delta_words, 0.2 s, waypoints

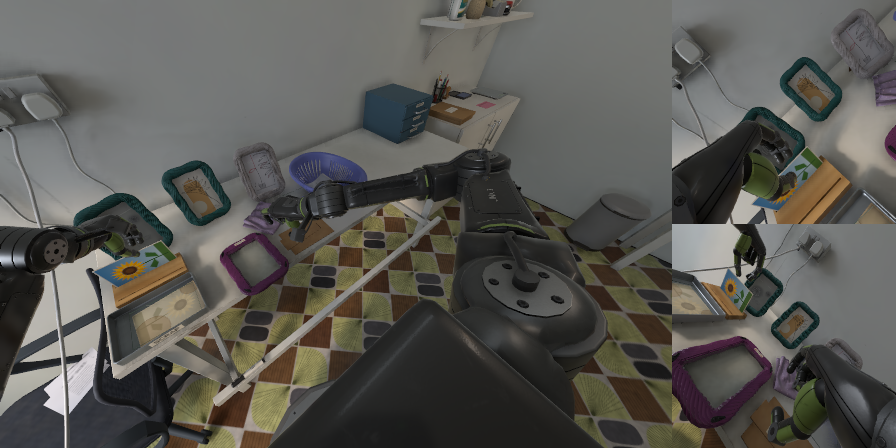R -156 477 420, -26 96 13, -86 -29 42, 34, tips 15 13 110, 15 80 111, 6 44 75, -10 40 66, -21 39 60. L -488 436 329, -4 98 18, 41 18 -90, 19, tips 15 -30 124, 24 -64 126, 6 -64 125, -10 -40 66, -21 -39 59. Base. Camera 577, 0 73 68, 100 0 0

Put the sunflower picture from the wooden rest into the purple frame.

R right 0 close 1t500500500i500500500m500500499r500500500l500500500 L left 32 down 4 away 3 tipnear 3 ccw 12 tipleft 1 open 1t500500500i500499499m500499500r500500500l500500500 B500500500
